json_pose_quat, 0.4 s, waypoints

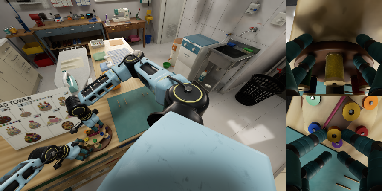R 436 -116 133, 0 -1 -100, 100 -3 0, 17, tips 19 -16 131, 19 17 131, -19 12 130, -19 -12 130. L 456 6 26, -3 -35 -94, 99 -10 0, 60, tips 19 38 131, 19 -38 131, -19 -37 131, -19 37 131. Base. Head -60 50. Camera 90 -66 683, 32 -55 -77, -86 -51 0
{"right": {"position": [0.436, -0.116, 0.133], "rotation": [0.002, 0.716, 0.698, -0.002], "gripper": 0.017, "thumb": [0.019, -0.016, 0.131], "index": [0.019, 0.017, 0.131], "middle": [-0.019, 0.012, 0.130], "ring": [-0.019, -0.012, 0.130]}, "left": {"position": [0.456, 0.006, 0.026], "rotation": [0.121, 0.731, 0.658, -0.132], "gripper": 0.060, "thumb": [0.019, 0.038, 0.131], "index": [0.019, -0.038, 0.131], "middle": [-0.019, -0.037, 0.131], "ring": [-0.019, 0.037, 0.131]}, "base": [0.000, 0.000, 0.000], "head": [-1.041, 0.881]}

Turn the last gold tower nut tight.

{"right": {"position": [0.423, -0.108, 0.133], "rotation": [0.001, 0.953, 0.304, -0.003], "gripper": 0.000, "thumb": [0.019, -0.002, 0.125], "index": [0.019, -0.007, 0.120], "middle": [-0.019, -0.008, 0.120], "ring": [-0.019, 0.009, 0.120]}, "left": {"position": [0.457, 0.006, 0.020], "rotation": [0.115, 0.732, 0.660, -0.127], "middle": [-0.019, -0.040, 0.131], "ring": [-0.019, 0.044, 0.132]}, "head": [-1.040, 0.881]}
